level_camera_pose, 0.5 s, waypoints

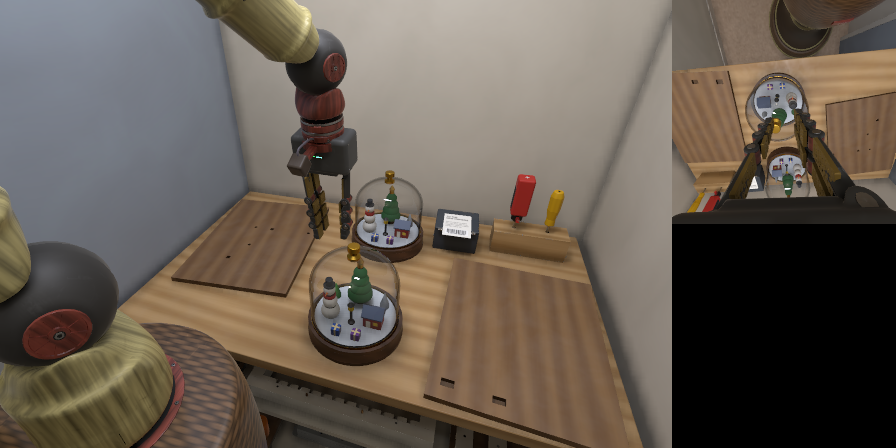R -19 365 564, 4 100 9, -93 0 37, 33. Base. Camera 668, -2 54 84, 100 3 0
R495591391504600509407500537033 B500500500

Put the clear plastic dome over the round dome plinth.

R494591391503600508407500537033
